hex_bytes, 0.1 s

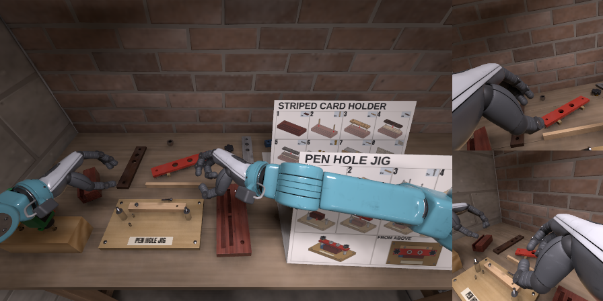R -63 370 272, -73 69 -6, -28 -21 94, 10, tips 17 29 106, 18 65 108, 7 44 75. L -290 399 321, 52 75 42, 22 36 -91, 36, tips 15 -21 125, 21 -73 126, 4 -70 125. Base. Head 0 45. Camera 1442, 0 70 71, 100 0 0

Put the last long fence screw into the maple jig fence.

800800800800800800E568008008008008008008008008008008008008008008006587FF88E7ED7E57847EE808856736800800800800800
